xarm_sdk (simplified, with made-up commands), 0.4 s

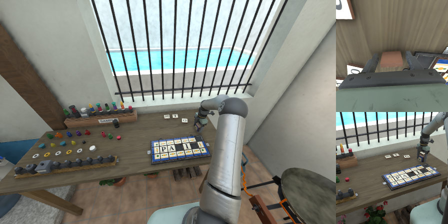R 614 -196 24, -2 10 -99, -98 -18 0, 72. Camera 17 138 703, 77 -11 -63, -14 -99 0
arm.set_servo_cartesian([614.2, -196.0, 24.0, 179.9, 6.1, -79.8])
arm.set_gripper_position(556)

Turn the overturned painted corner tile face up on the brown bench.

arm.set_servo_cartesian([613.1, -189.1, 24.5, 179.6, -20.2, -79.9])
